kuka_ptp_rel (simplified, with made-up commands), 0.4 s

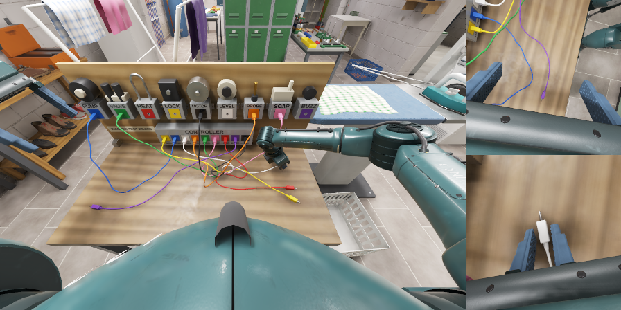R joints 75 24 -105 80 57 -88 134, 521 -212 16, 16 -48 -86, -94 -34 1, 22. L joints -5 128 -8 96 -25 77 83, 380 402 324, 0 -44 -90, -100 0 0, 110. Torso joints 417. Base. Head 0 49. Camera 107 0 542, 66 0 -75, 0 -100 0

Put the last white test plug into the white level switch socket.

R: PTP_REL {A1 -0.03, A2 0.00, A3 -0.08, A4 0.15, A5 -0.22, A6 -0.01, A7 0.28}
R: GRIP(0.0)
L: PTP_REL {A1 0.09, A2 0.03, A3 -0.03, A4 0.07, A5 0.00, A6 0.00, A7 0.04}
